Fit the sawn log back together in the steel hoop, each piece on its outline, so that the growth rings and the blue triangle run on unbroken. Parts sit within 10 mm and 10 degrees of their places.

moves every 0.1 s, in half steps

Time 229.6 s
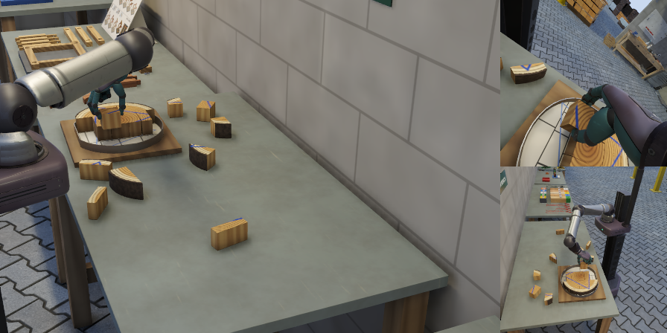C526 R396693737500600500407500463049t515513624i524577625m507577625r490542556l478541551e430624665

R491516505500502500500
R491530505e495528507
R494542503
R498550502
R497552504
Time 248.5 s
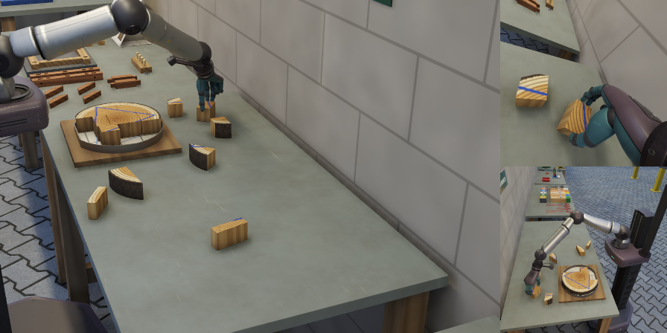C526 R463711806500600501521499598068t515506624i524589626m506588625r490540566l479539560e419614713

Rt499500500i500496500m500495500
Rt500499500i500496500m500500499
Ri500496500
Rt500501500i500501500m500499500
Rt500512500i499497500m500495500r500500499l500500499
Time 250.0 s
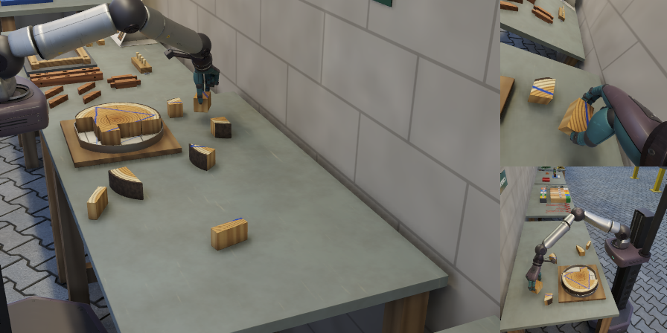C526 R459701802500600501505499600061t515508624i524584625m507584625r490540558l479540553e420611707

R423424401500406500500
R414440391500396500500t502527496m499486498r499501499l500501499
R409462387500390502500
R407480386500388502500
R407490386500388502500r500501499l500501499
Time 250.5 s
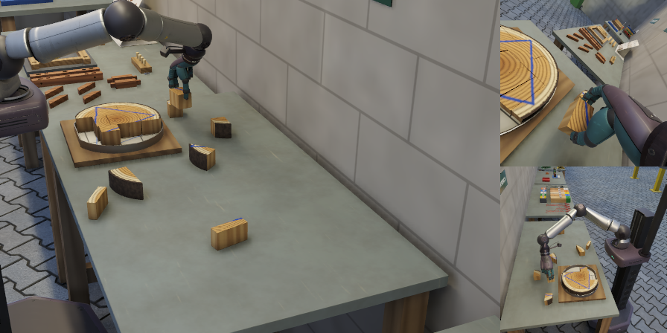C526 R442692781501600501440500580061t515508624i524585625m506584625r490541557l479541552e420611689

R407496384500388502500
R407498384500388502500e500510468
R407498384499388504500
R407498384499388504500
R409500387498390502500
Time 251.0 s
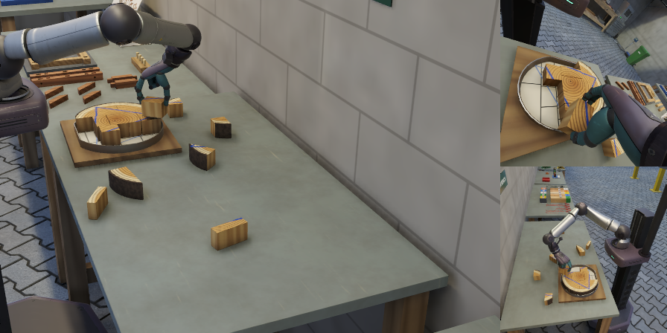C526 R426692761500600501403500524061t515508624i524585625m506584625r490542556l478542551e420611681

R415500396498398502500
R426498409498412502500
R445498432498432502500
R460500452498452502500
R476500472
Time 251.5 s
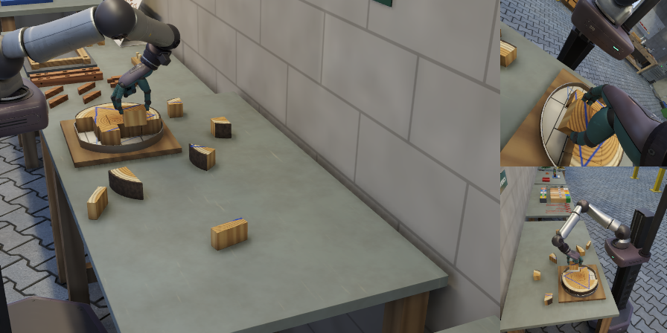C526 R412692744499600500406499466061t515508624i524585625m506585625r490542556l478542551e418607678

hold
hold
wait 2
R498498498
Rt500527496r500501500
R498498498
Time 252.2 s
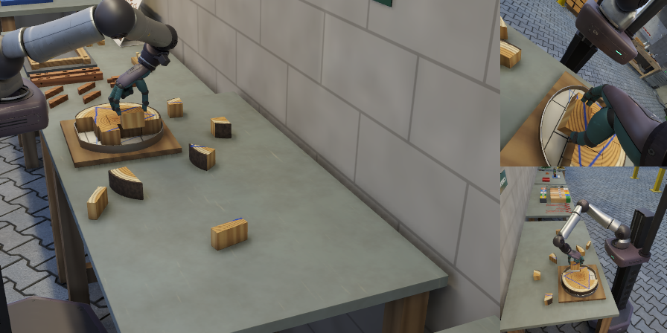C526 R411692743499600500407499463061t515508624i524585625m506585625r490542556l478542551e418607678

R496498497
hold
hold
hold
hold
R499500506499498504500
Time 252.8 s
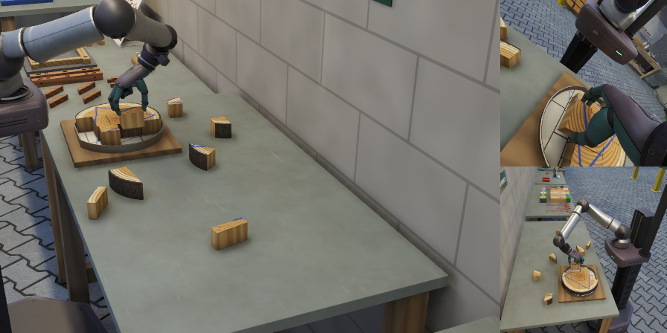C526 R411692743499600500407499463061t514509624i524585625m506585625r490543556l478542551e417607678

R502502512497498508500
R506516515494498515500
R510532514491500521500
R509542511491500525500e525566538
R505546511491500525500e523570537
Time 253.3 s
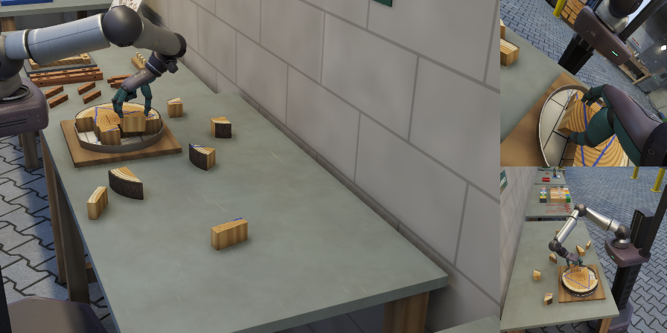C526 R412697745487599495408486463061t514508624i524585625m506585625r490543556l478542551e421613683

R499544510491500519500
R495540507494500513500t501520498i500490499m500489498
R494530503t500507500i500497500m500496500
R496520501t500499500i500501500m500501500
Rt500497500i500504500m500503500
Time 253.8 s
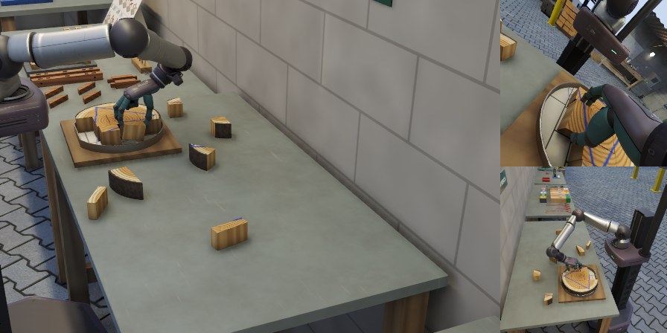C526 R412703746479597492410478464064t514506624i524586625m506586626r490543556l478542551e423622688

Rt500496500i500505500m500505500
Rt500496500
R496500499t501498500r500498504l500499501
R490498497r500499504l501498505
R483498494r500498507l500499504
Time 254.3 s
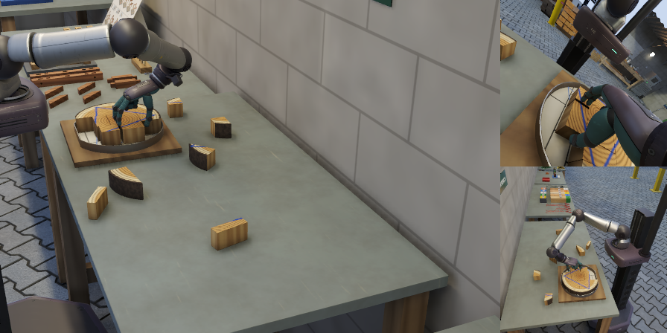C526 R411704746479597492410478464072t515503624i524590625m506590626r490541560l479540554e423622688

R481498491l500499503
R485498492r500499505l501498503
R491498495t500501500r500500502
Rr500500502l501499502
hold
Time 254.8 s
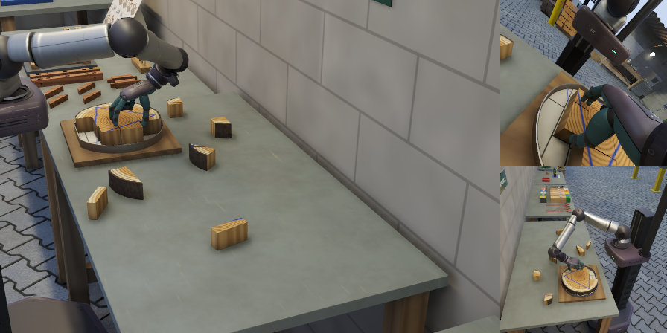C526 R409703745479597492410478464072t515503624i524590625m506590626r490540565l479538558e423622687

Rl500501501
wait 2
R496486497503500492500l500500501
R496472497506502487500t500505500i500495500m500495500
R502462500507510479500l500500501
R512464504507524477500t500505500i500495500m500495500
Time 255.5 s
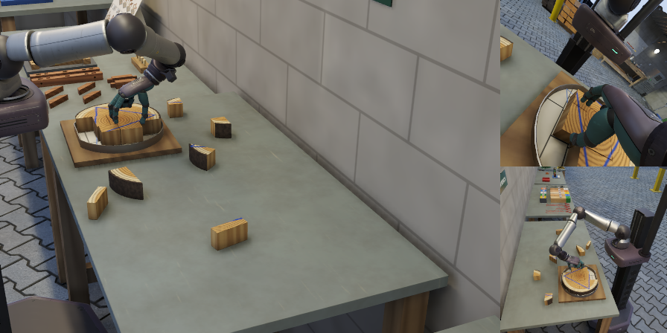C526 R409700745485599494408484465065t515507624i524586625m506586626r490540566l479539559e422617684

R533474511506550475500t500504500i500498500
R552486517505576476500t501511500i499495500m500495499r500500498l500501498e483474445
R567494523502596482500t500504500i500498500m500498499r499500500l500501500e486488442
R577496527501606490500t500499500i500501500m501500500r500500501l500500501
R583498530501610496500i500502500l500500501
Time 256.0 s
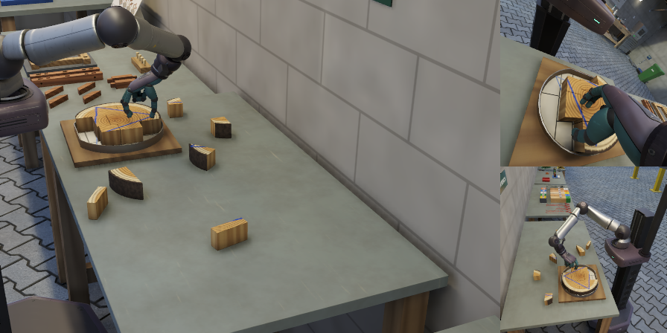C526 R419697749498600500401498512054t515514624i524582625m506582625r490540566l478539559e419612674

R585498530500612498500
R585498530500612500500t500498500m500501500
R585498530502612500500
R583498530502612500500
R583498530502614498500
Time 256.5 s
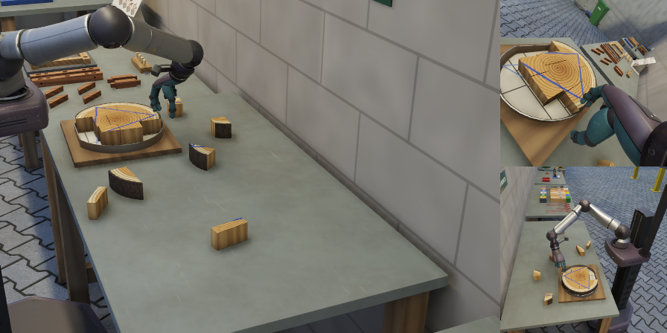C526 R434697755498600501431498572059t515510624i523584625m507584625r490540566l478539559e416609667

R583500530500614498500
R583500530500614498500
R583498530500612498500
R583498530502612498500
R583498530500612498500
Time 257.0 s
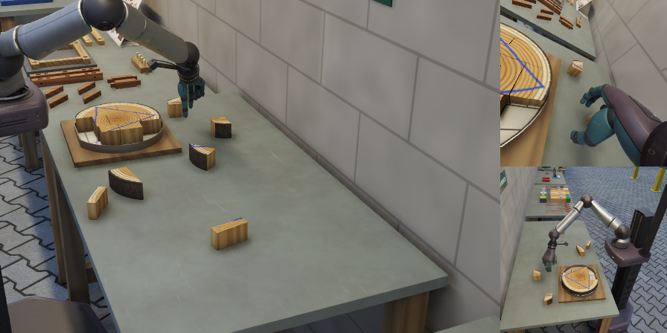C526 R453698761499600501508499600059t515510624i523584625m507584625r490540566l478539559e412598672

R581500531500612498500
R581502531500610498500
R579504529501606496500
R575506526501598494500
R569508524501588494500
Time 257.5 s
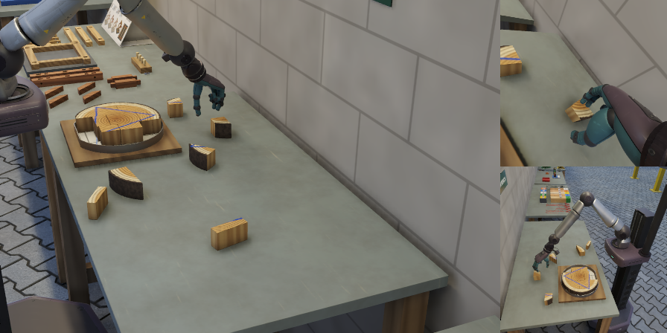C526 R468700767499600501573500569059t515510624i523584625m507584625r490540566l478539559e406584705

R556506520499570494500
R540504516499552494500
R523500511499532496500
hold
hold
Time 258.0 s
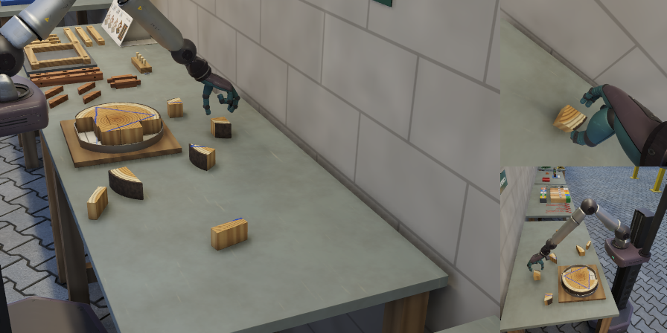C526 R476701770501600501592498540059t515510624i523584625m507584625r490540566l478539559e397585731

R500500498
hold
hold
R500510500
R500520500
